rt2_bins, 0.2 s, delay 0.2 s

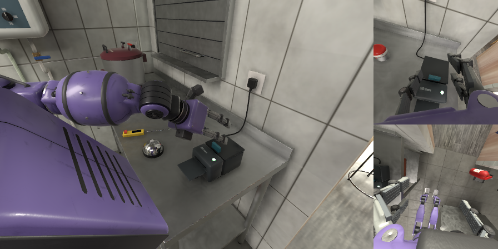R 608 10 325, 0 0 -100, 0 -100 0, 128. L 482 404 169, 77 0 -64, 29 -89 35, 71. Camera 172 76 490, 44 71 -56, 85 -53 0

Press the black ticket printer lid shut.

0 128 128 128 128 128 128 0 124 128 146 128 128 128 85
